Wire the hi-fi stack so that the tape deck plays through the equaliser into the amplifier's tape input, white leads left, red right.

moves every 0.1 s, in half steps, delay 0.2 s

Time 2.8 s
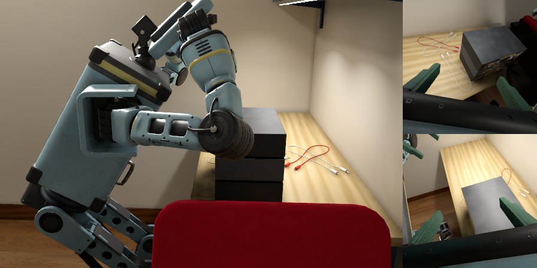C519 R511544526525564573596489476110e514564435 L502549599562559449438498422110e468569683

hold
B497502497
B490507489
B480514477
B470522467
B462528458
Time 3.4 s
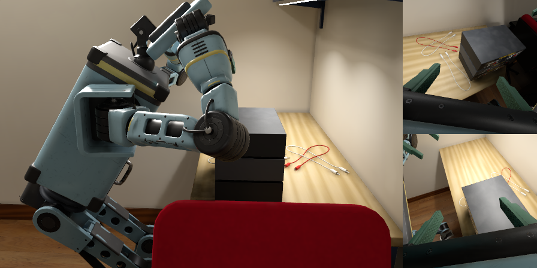C519 R509545526527564572596489474110e510564434 L501549598561560448436498423110e468569683

B457533452
B454535448
B452536446
B453535447
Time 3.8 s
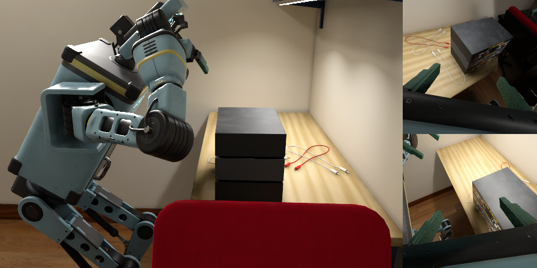C519 R487544526536564568592489462110e481564435 L489548599554560440427498432110e468569687

B457532451
B463528457
B470523465
B478516475
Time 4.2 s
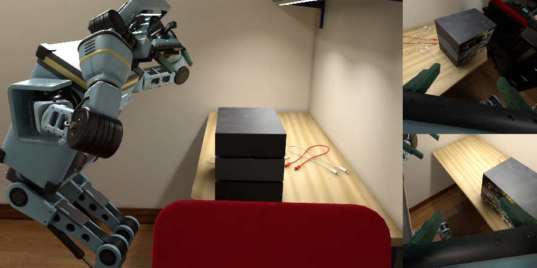C519 R463544530546564562585489448110e442564440 L476548601544559433417498444110e469569691

B487509486
hold
hold
hold
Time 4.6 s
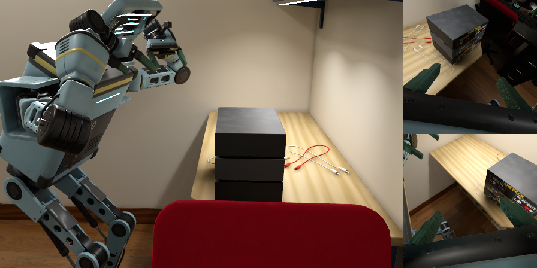C519 R453544532550564558581489443110e423564445 L471548603539559430414498450110e470569693

hold
hold
hold
hold
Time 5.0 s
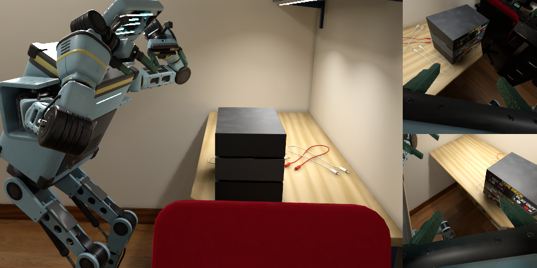C519 R454544532550564559581489443110e423564445 L472549602539559430414498450110e471569693

L512502497502498501494
L524506496505494503475
L548510494507488504500
L570512490512482505470
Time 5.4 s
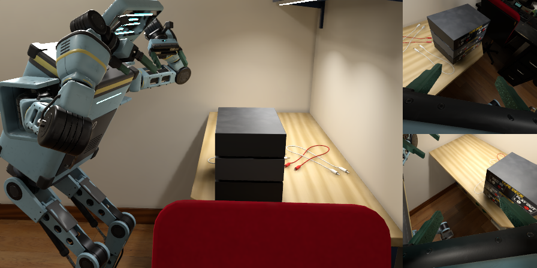C519 R454544532550564559581489443110e423564445 L473549602540561431414498449097e471569693

L588516487514478507500
L597520485515476509470
L597526485513476509500
L595532485513474509490e523498469
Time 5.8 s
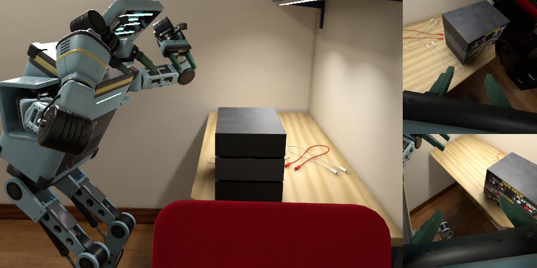C519 R454544532550564559581489443110e423564445 L489552600545568443422499437053e476568687

L592542486508474506500e515504477
L587550485504476501500e510516485
L583560486502478499500
L583564486499478498500
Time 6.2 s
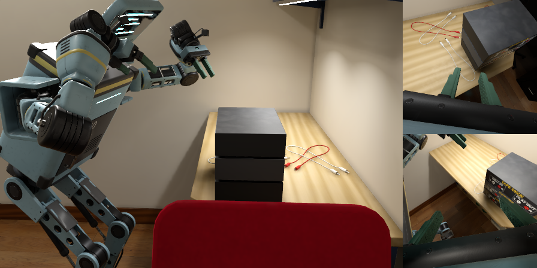C519 R454544532550564559581489443110e423564445 L509560596550575457435499424036e481568679

L581566485498478499500
L581566485499478498500
L580566483499478498500
L578566483499480498500
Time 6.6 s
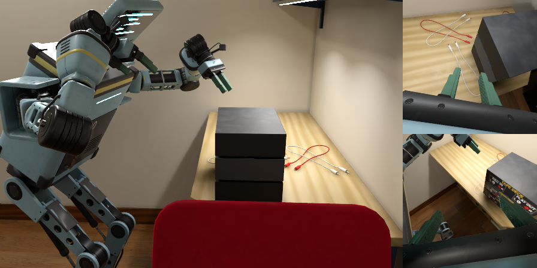C519 R454544532550564559581489443110e423564445 L525572593555575464446500416036e483574676

L578568482500482500500
L578566482500482500500
L580566481500482500500
L574562483499484498500
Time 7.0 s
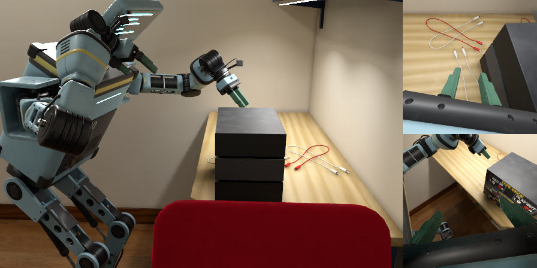C519 R454544532550564559581489443110e423564445 L544588589560575474461500408036e486581669

L544538488499490498500
L515512496
hold
hold
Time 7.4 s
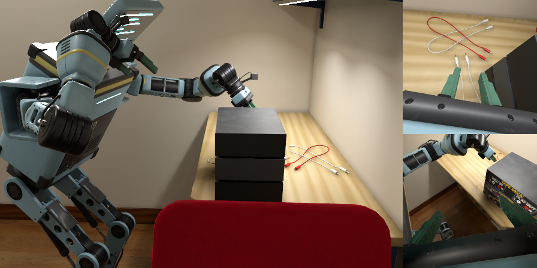C519 R454544532550564559581489443110e423564445 L556598586562576480470500405036e488585661

L508510498
L519518495500498500500
L535532491500494500500
L551542489499492498500
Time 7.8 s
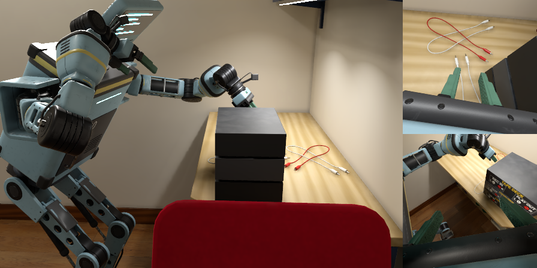C519 R454544532550564559581489443110e423564445 L557599586563575480470500405036e488586660

L560554484498490501500
L564558483498488501500
L551562480500488500500
L532560481500492500500
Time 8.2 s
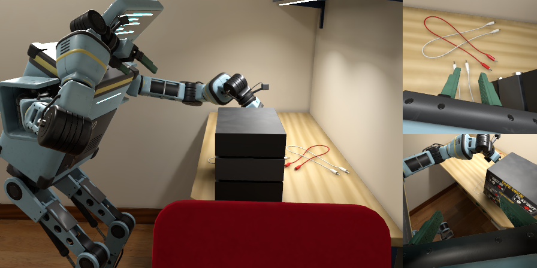C519 R454544532550564559581489443110e423564445 L567608583564575483475499403036e490588653

L514552482500496500500
L504544484
L499532490
L498520494
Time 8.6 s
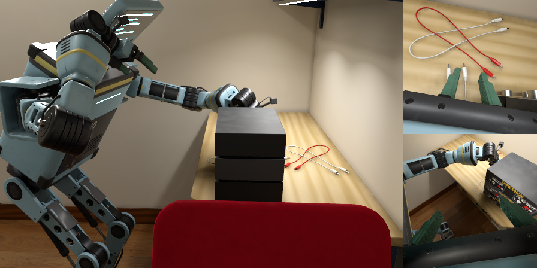C519 R454544532550564559581489443110e423564445 L575622579564576487481499402036e490592644

L499508496
hold
hold
L505508503
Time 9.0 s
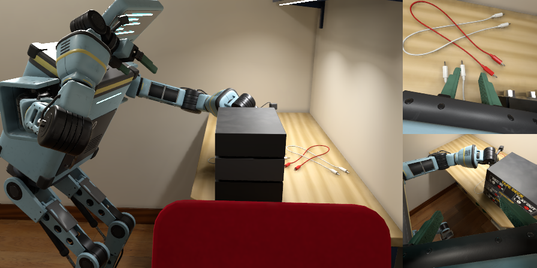C519 R454544532550564559581489443110e423564445 L575626578564576487481500402036e490594643

L510518506
L516530506
L520536507
L517534508
L512524507
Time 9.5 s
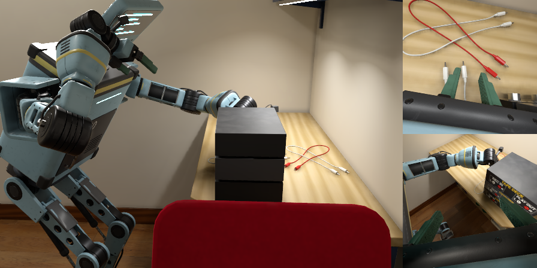C519 R454544532550564559581489443110e423564445 L577629578564576487481499402036e489595642

L505512503
hold
L500500500
hold
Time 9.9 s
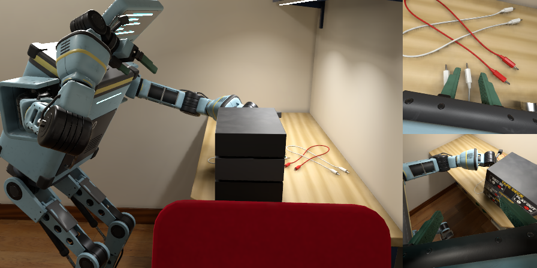C519 R454544532550564559581489443110e423564445 L579634580564576487481499402036e489597641

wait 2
L500502500
L500506500502500499500
L500510500
L499510498
L500512500
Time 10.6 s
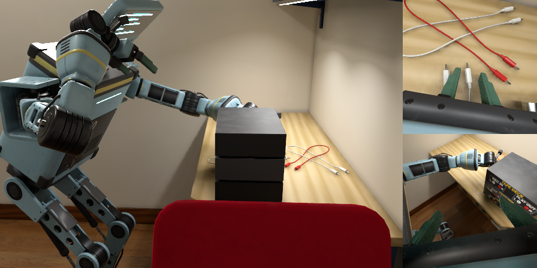C519 R454544532550564559581489443110e423564445 L579635580564576488481500402036e489597641

L500512500
L500500500
hold
hold
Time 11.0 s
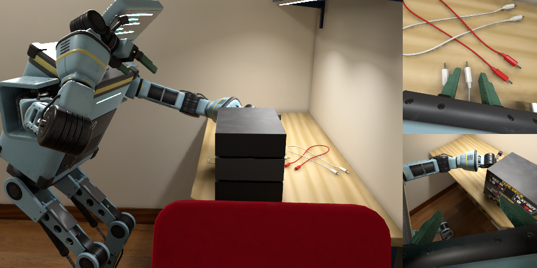C519 R454544532550564559581489443110e423564445 L579637579565575488481500402036e489598640

hold
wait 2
L501500502500500500464
hold
hold
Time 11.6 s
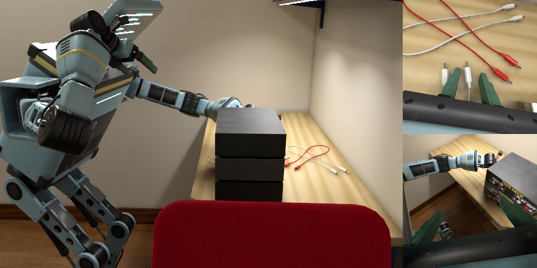C519 R454544532550564559581489443110e423564445 L579637579564576488481500402036e489597640

hold
L502500499
hold
hold
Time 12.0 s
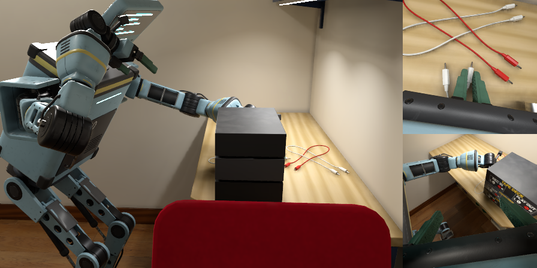C519 R454544532550564559581489443110e423564445 L579637580564576488481500402011e489597640

L501492502
L499482504
L498464509
L493450512
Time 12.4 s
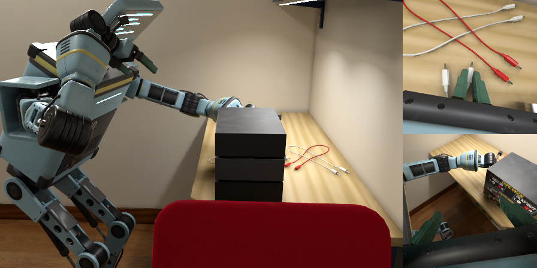C519 R454544532550564559581489443110e423564445 L580636580564576488481500402011e489597640

L477442514
L458442513501500502500
L437444512
L418450511
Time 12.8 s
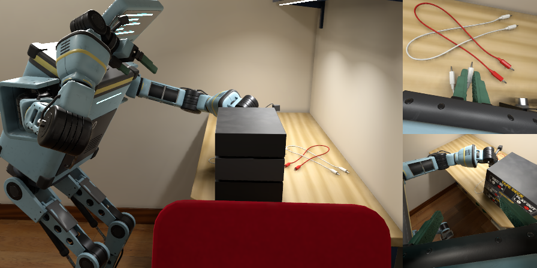C519 R454544532550564559581489443110e423564445 L577626582565575488481500402011e489594645

L407454510499500502500
L406456510
L404456511
L403456509
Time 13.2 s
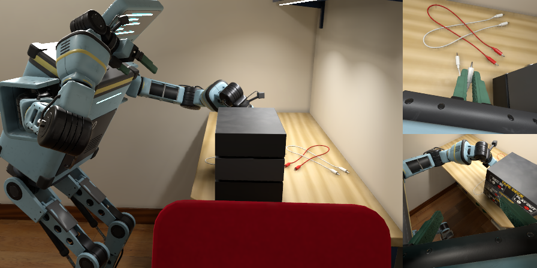C519 R454544532550564559581489443110e423564445 L561615585564576488481500402011e488593656

L405460507501502502500
L405466502501502504500
L410482495501502504500e500492506
L411500482501504504500e502488501
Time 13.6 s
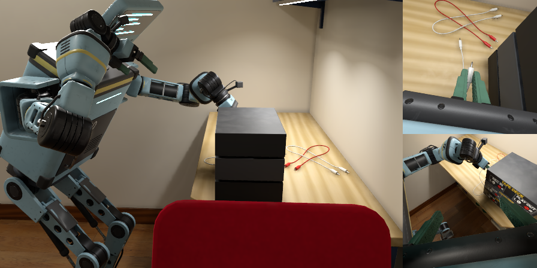C519 R454544532550564559581489443110e423564445 L540605587564576487480500402011e486592663

L413524469501506504500e506492490
L416540456499506504500e509496481
L424544446499506502500e516486467
L432542437499504502500e520480451
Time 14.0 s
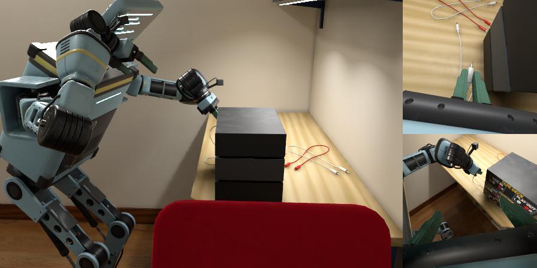C519 R454544532550564559581489443110e423564445 L523604585562577486478500402011e486590664

L445534426497500503500e525474429
L459528414497496503500e526464410
L469522405496494501500e523458399
L472518402496492499500e515460393
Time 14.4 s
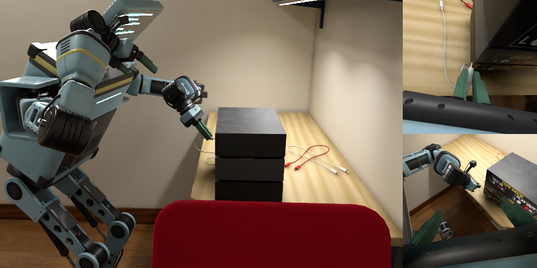C519 R454544532550564559581489443110e423564445 L507613573561578484475499403011e490586653

L474518401494492500500e504474389
L475518399494492500500e497476393
L473518399494492500500e485482388
L474516401495490497500e479496396
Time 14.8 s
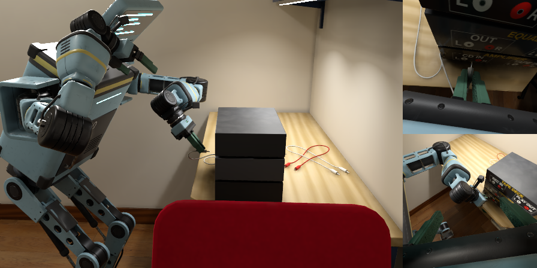C519 R454544532550564559581489443110e423564445 L500618549562577485481496402011e493578630

L476518403495492497500e470510400
L480522408496492499500e466516410
L491524426496494499500
L503530448496496499500
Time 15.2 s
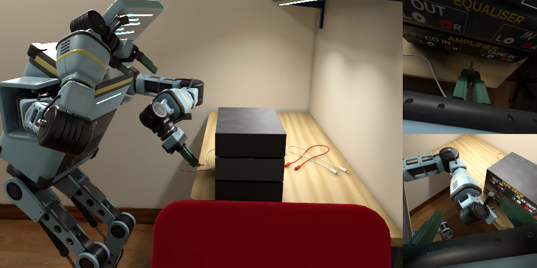C519 R454544532550564559581489443110e423564445 L494622528563576487488492401011e488577607

L515530469
L521530486
L517524495
L512516499
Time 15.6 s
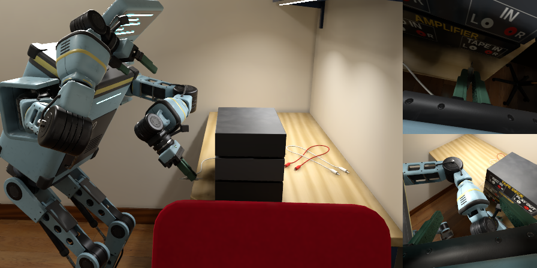C519 R454544532550564559581489443110e423564445 L494628515564576487492490401011e483581596

L506506500
hold
hold
L507500502
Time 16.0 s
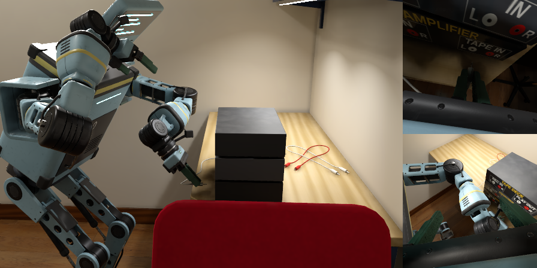C519 R454544532550564559581489443110e423564445 L497632515564576487492490401011e483582596

L515500502500498500500
L523500502
L527502501499498498500
L529500501
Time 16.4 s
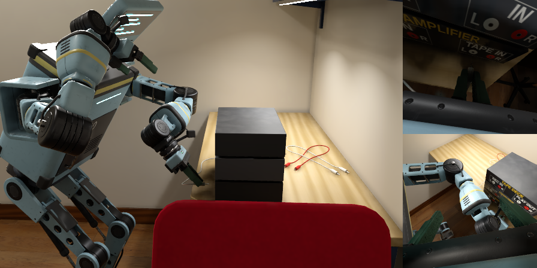C519 R454544532550564559581489443110e423564445 L499632515564576487492490401011e483582596

L525500500
L516500500
L510500499
hold
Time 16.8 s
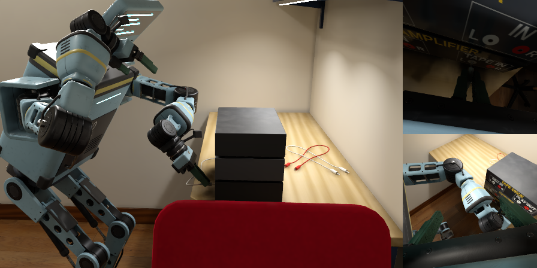C519 R454544532550564559581489443110e423564445 L505632515565575488493490401011e484582597

hold
hold
L510500499
L515500500
L518500499
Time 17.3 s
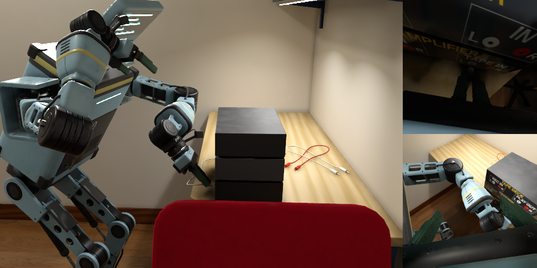C519 R454544532550564559581489443110e423564445 L505632515564575488493490401011e484582597

L518500499
L520500499
L523500500
hold
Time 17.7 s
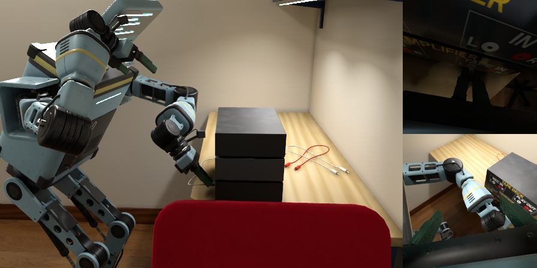C519 R453544532550564559581489443110e423564445 L507632515564576488493490401011e484582597

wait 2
L506500500
L500500500
L498500501
hold
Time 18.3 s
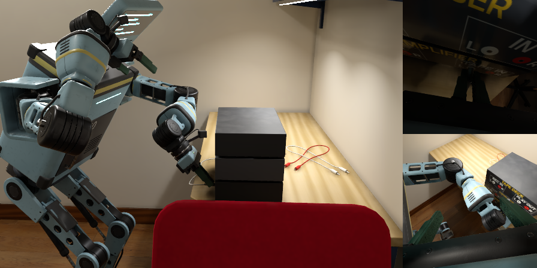C519 R453544532550564559581489443110e423564445 L508632515564576488493490401011e484582597

hold
L498500501500500500515
hold
hold
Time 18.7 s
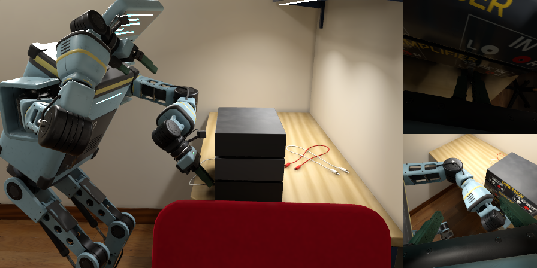C519 R454544532550564559581489443110e423564445 L508632515565575488493490401011e484582597

hold
L498498501
L492492502
L483482505
L473472507
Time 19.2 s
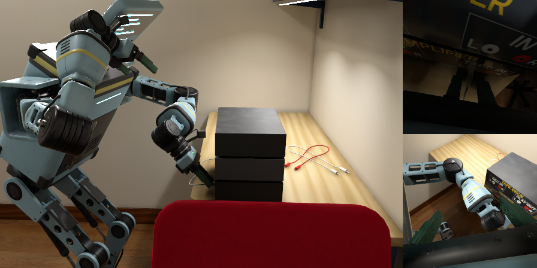C519 R454544532550564559581489443110e423564445 L507632515565575488493490401026e484582597

L471468522
L476470543502498499500
L485478568504496499503
L495486590504496501500e526488566
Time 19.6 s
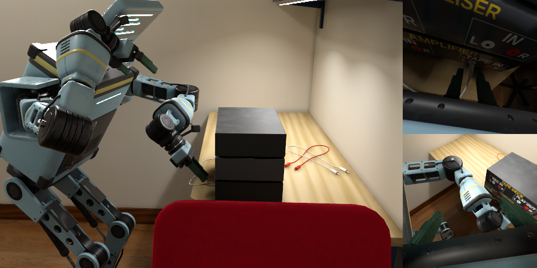C519 R454544532550564559581489443110e423564445 L503628516565575487493489401026e485580599

L503492605504496501500e530468583
L506496610506496498500e527460586
L507496612506496500504e520472590
L507496614506496500500e513486596
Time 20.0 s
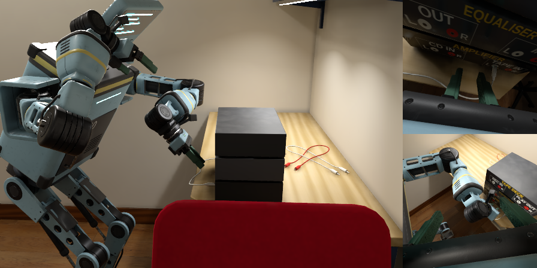C519 R454544532550564559581489443110e423564445 L501623535566575491495492400029e491576613

L507496614506496500500e507488597
L507496614506496500500e501486599
L513494606506496498503
L522496600506496498500
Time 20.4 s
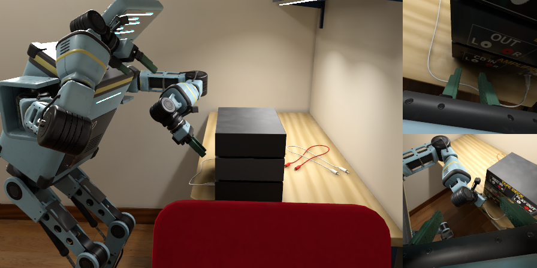C519 R454544532550564559581489443110e423564445 L502622560566575495498496400033e494571634

L539496585504496501500
L562496569
L582496553e479488568
L598496540e482484550
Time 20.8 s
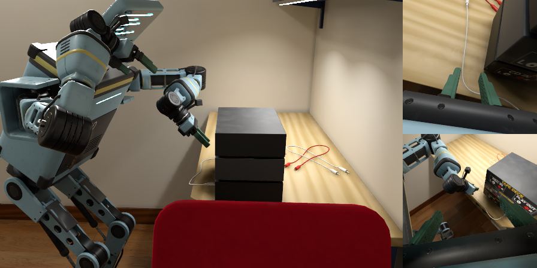C519 R454544532550564559581489443110e423564445 L506621579567574499500499400036e492570655

L604496533
L606498526502498499500
L608500519
L608502511499498498500e506500484
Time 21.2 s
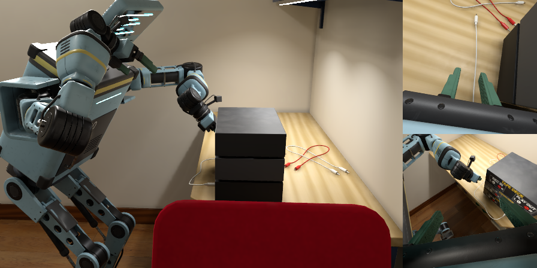C519 R454544532550564559581489443110e423564445 L524620589566575500501500400036e488567666

L609502506499496498500e510498475
L609502504499496498500e513502463
L606506503
L602506502499498498500
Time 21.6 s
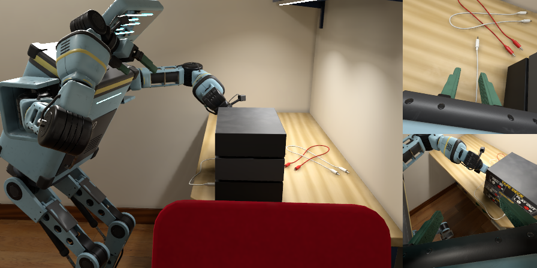C519 R454544532550564559581489443110e423564445 L551620594567574502503500400036e489567664

L584516496
L562528492500498500500
L538538488
L514544484
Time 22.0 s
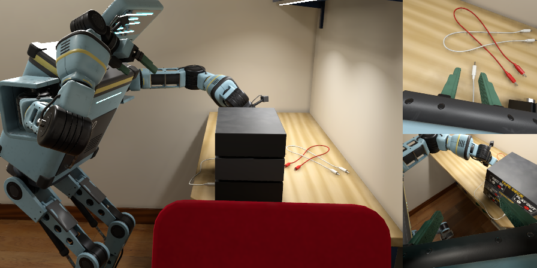C519 R454544532550564559581489443110e423564445 L572622594567574503505500400036e492570655

L502538483
L499528488
L498514494
hold
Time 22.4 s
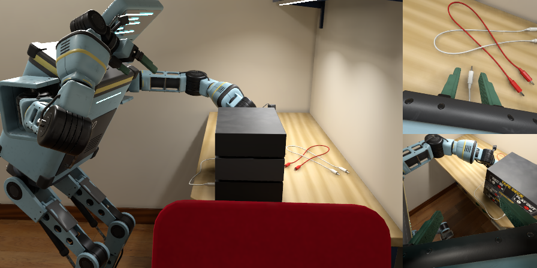C519 R454544532550564559581489443110e423564445 L578630592567574504506500400036e493575648

hold
hold
L501502498
L503506497
L503510497
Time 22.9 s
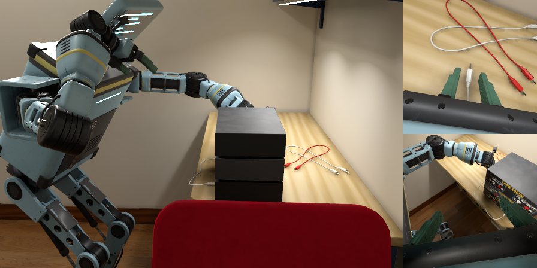C519 R454544532550564559581489443110e423564445 L577632591567574504506500400036e493576647

L501512498
L499512498
L500510500
L500510500
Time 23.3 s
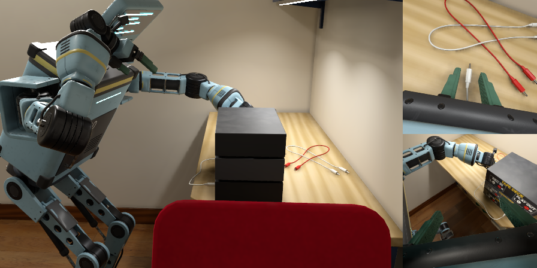C519 R454544532550564559581489443110e423564445 L578634590567574504506500400036e493577646

L500512500
L500512500
L500512500
L500500500
